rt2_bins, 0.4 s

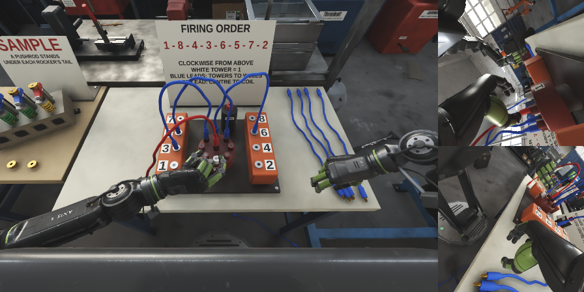R 279 -321 911, 1 -1 -100, 0 100 -1, 40, tips 15 19 124, 24 74 125, 6 74 125, -10 40 66, -21 39 59. L 325 23 1007, 88 -47 -11, 45 88 -13, 47, tips 15 -16 124, 24 -78 125, 6 -77 125, -10 -41 66, -21 -39 60. Base. Head 0 57. Camera 90 -1 1429, 54 0 -84, 0 -100 0

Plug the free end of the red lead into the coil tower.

0 128 128 128 128 128 128 148 128 128 128 128 128 128 128 128 128 128 128 128 128 128 128 102 159 124 141 124 81 132 128 128 128 128 128 128 128 128 128 128 128 128 128 128 128 128 128 128 128 128
